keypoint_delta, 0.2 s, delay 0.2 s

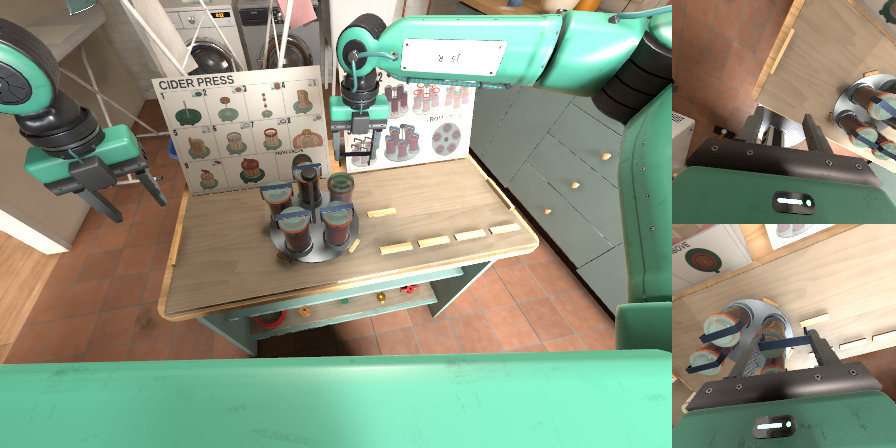R 44 355 468, 0 100 0, 100 0 6, 71. L -328 311 271, 0 100 0, 85 0 52, 57. Camera 540, 0 80 60, 100 0 0

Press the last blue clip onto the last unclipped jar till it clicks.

R463501485528499492474499507 L499500500501500500501500500
